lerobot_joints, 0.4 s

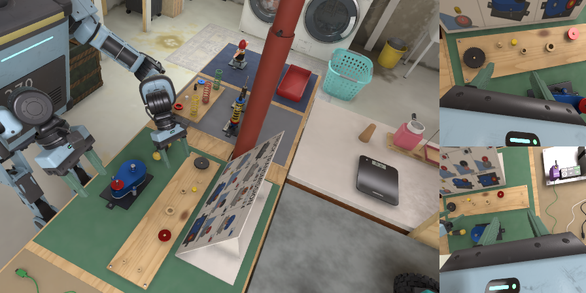R joints 109 52 -82 120 -107 86 63, 488 -215 289, 51 4 -86, 8 -100 0, 60. L joints 61 26 -53 100 -143 83 33, 551 100 94, 48 -20 -85, -37 -93 0, 76. Torso joints 498. Base. Camera 841 -521 884, -17 68 -71, 91 39 16
{"right_j1.pos": 109.5, "right_j2.pos": 51.7, "right_j3.pos": -81.8, "right_j4.pos": 119.7, "right_j5.pos": -106.6, "right_j6.pos": 86.2, "right_j7.pos": 63.3, "right_grip.pos": 55, "left_j1.pos": 61.1, "left_j2.pos": 25.6, "left_j3.pos": -53.1, "left_j4.pos": 100.5, "left_j5.pos": -142.5, "left_j6.pos": 82.7, "left_j7.pos": 32.6, "left_grip.pos": 69, "t1.pos": 497.9, "forward.pos": 0.0, "left.pos": 0.0, "turn_left.pos": 0.0}

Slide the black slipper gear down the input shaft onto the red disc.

{"right_j1.pos": 109.5, "right_j2.pos": 51.7, "right_j3.pos": -81.8, "right_j4.pos": 119.7, "right_j5.pos": -106.6, "right_j6.pos": 86.2, "right_j7.pos": 63.3, "right_grip.pos": 55, "left_j1.pos": 61.3, "left_j2.pos": 29.3, "left_j3.pos": -49.9, "left_j4.pos": 91.4, "left_j5.pos": -141.9, "left_j6.pos": 76.5, "left_j7.pos": 30.1, "left_grip.pos": 69, "t1.pos": 497.9, "forward.pos": 0.1, "left.pos": -0.2, "turn_left.pos": 0.0}
